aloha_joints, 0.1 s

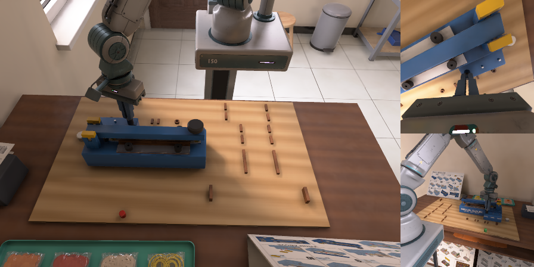R joints 26 38 -16 103 14 42 -29, 464 -317 98, 0 0 -100, -35 -94 0, 5. Torso joints 530. Base. Camera 978 -125 646, -63 2 -77, 0 100 3
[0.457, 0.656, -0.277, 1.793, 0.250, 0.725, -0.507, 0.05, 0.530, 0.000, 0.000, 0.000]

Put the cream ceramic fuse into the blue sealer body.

[0.458, 0.660, -0.275, 1.794, 0.251, 0.720, -0.508, 0.00, 0.530, 0.000, 0.000, 0.000]
